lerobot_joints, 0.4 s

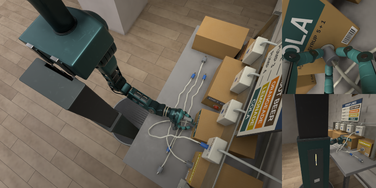R joints 93 -10 88 155 -24 24, 98 -457 66, 10 -86 -50, -7 49 -87, 32, tips 0 -22 150, 22 13 152, -23 13 152. Torso joints 716. Base. Camera -120 -365 1028, 23 26 -94, 50 -86 -11
{"j1.pos": 92.7, "j2.pos": -10.1, "j3.pos": 88.1, "j4.pos": 155.3, "j5.pos": -24.2, "j6.pos": 23.7, "grip.pos": 22, "thumb_x.pos": 0.0, "thumb_y.pos": -21.6, "thumb_z.pos": 150.1, "index_x.pos": 22.1, "index_y.pos": 12.7, "index_z.pos": 152.1, "middle_x.pos": -22.6, "middle_y.pos": 13.1, "middle_z.pos": 151.9, "t1.pos": 715.9, "forward.pos": 0.0, "left.pos": 0.0, "turn_left.pos": 0.0}

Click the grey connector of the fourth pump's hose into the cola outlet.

{"j1.pos": 92.7, "j2.pos": -15.8, "j3.pos": 99.1, "j4.pos": 141.7, "j5.pos": -21.4, "j6.pos": 37.2, "grip.pos": 35, "thumb_x.pos": 0.0, "thumb_y.pos": -30.3, "thumb_z.pos": 151.9, "index_x.pos": 29.2, "index_y.pos": 17.0, "index_z.pos": 152.3, "middle_x.pos": -28.2, "middle_y.pos": 16.2, "middle_z.pos": 152.1, "t1.pos": 715.9, "forward.pos": 0.0, "left.pos": 0.0, "turn_left.pos": 0.0}
